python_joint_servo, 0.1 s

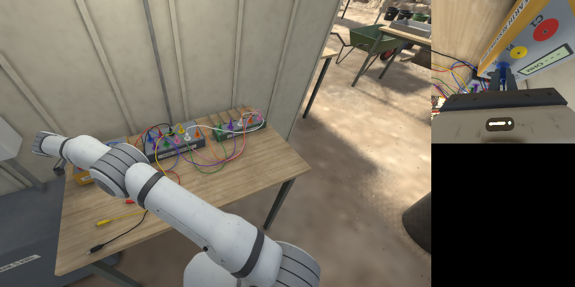R joints -57 68 43 -34 72 100, 571 561 104, 46 -28 -84, 52 85 0, 12. Torso joints 500. Base. Camera 3 142 732, 69 -7 -72, -9 -100 0
arm.servo_j([-0.990, 1.183, 0.745, -0.600, 1.250, 1.743])
arm.gripper.move(0.012)
torso.move(0.500)
base.move(0.000, 0.000, 0.000)

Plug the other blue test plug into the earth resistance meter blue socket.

arm.servo_j([-0.989, 1.206, 0.729, -0.603, 1.249, 1.747])
arm.gripper.move(0.000)
